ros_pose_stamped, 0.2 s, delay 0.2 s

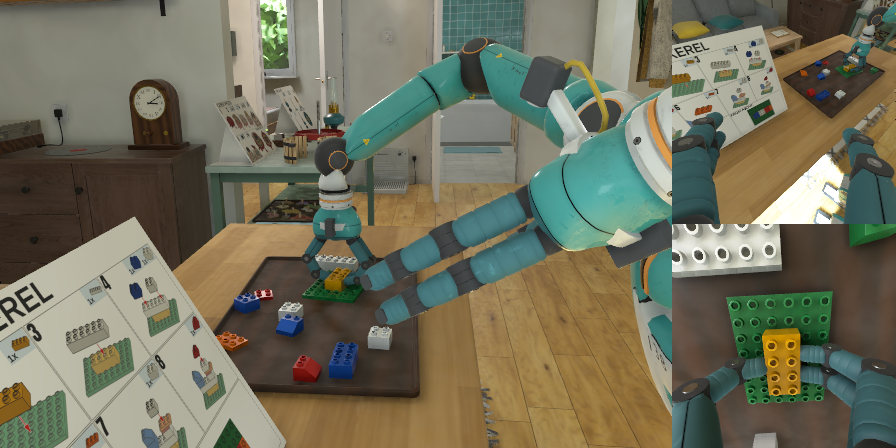R 381 -573 15, -1 0 -100, -86 51 1, 26, tips 0 -23 128, 12 20 130, -12 20 130. L 426 86 280, 42 -70 -58, -86 -50 -2, 126, tips 0 75 145, 12 -74 147, -12 -74 147. Base. Camera 590 458 423, -19 -94 -27, -98 20 -3
right_pose: {position: {x: 0.3813, y: -0.5731, z: 0.0154}, orientation: {x: 0.495, y: -0.869, z: -0.004, w: 0.003}}
right_gripper: {position: 0.0260}
right_thumb: {thumb_x: 0.0000, thumb_y: -0.0228, thumb_z: 0.1283}
right_index: {index_x: 0.0115, index_y: 0.0203, index_z: 0.1297}
right_middle: {middle_x: -0.0115, middle_y: 0.0203, middle_z: 0.1297}
left_pose: {position: {x: 0.4263, y: 0.0862, z: 0.2802}, orientation: {x: 0.768, y: -0.445, z: 0.402, w: 0.222}}
left_gripper: {position: 0.1261}
left_thumb: {thumb_x: 0.0000, thumb_y: 0.0751, thumb_z: 0.1454}
left_index: {index_x: 0.0115, index_y: -0.0741, index_z: 0.1465}
left_middle: {middle_x: -0.0115, middle_y: -0.0741, middle_z: 0.1465}
base: {forward: 0.0000, left: 0.0000, turn_left: 0.000}

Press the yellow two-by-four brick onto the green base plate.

right_pose: {position: {x: 0.3812, y: -0.5730, z: 0.0188}, orientation: {x: 0.495, y: -0.869, z: -0.004, w: 0.004}}
right_gripper: {position: 0.0110}
right_thumb: {thumb_x: 0.0000, thumb_y: -0.0101, thumb_z: 0.1231}
right_index: {index_x: 0.0115, index_y: 0.0083, index_z: 0.1248}
right_middle: {middle_x: -0.0115, middle_y: 0.0083, middle_z: 0.1248}
left_pose: {position: {x: 0.4263, y: 0.0864, z: 0.2806}, orientation: {x: 0.768, y: -0.445, z: 0.403, w: 0.222}}
